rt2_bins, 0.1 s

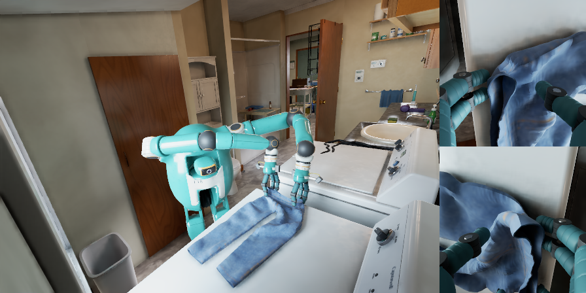R 326 267 44, 24 -20 -95, -48 83 -30, 51, tips 0 -35 145, 12 33 147, -12 34 146. L 439 339 40, 14 -25 -96, 47 -84 29, 52, tips 0 35 145, 12 -34 147, -12 -34 146. Base. Camera 1078 -143 598, -91 23 -34, 28 95 -11

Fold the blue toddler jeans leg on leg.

0 128 129 128 128 128 128 151 128 128 128 128 128 128 128 128 128 128 128 128 128 128 128 152 128 128 128 128 128 128 128 128 128 128 128 128
